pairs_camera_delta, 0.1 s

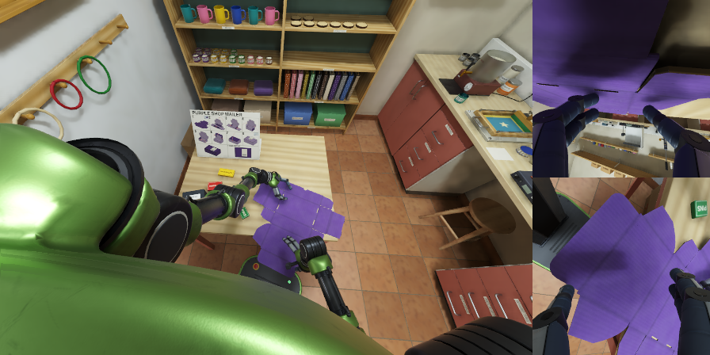R 121 359 834, -30 19 94, -32 -94 9, 126, tips 0 -75 146, 12 74 147, -12 74 147. L 123 90 1046, 68 67 31, 50 -73 48, 60, tips 0 39 145, 12 -38 147, -12 -38 147. Base. Camera 1771, 0 -51 -86

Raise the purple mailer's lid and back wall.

R: position x=+29 y=+4 z=+10 rotation rx=-7.7 ry=+14.7 rz=+27.0 thumb thumb_x=+0 thumb_y=+0 thumb_z=+0 index index_x=+0 index_y=+1 index_z=+0 middle middle_x=+0 middle_y=+0 middle_z=+1 | L: position x=+0 y=+7 z=+7 rotation rx=+2.6 ry=+0.6 rz=-0.1 grip=-15 thumb thumb_x=+0 thumb_y=+1 thumb_z=+0 index index_x=+0 index_y=+20 index_z=-1 middle middle_x=+0 middle_y=+0 middle_z=-1 | base forward=+0 left=+0 turn_left=+0.0
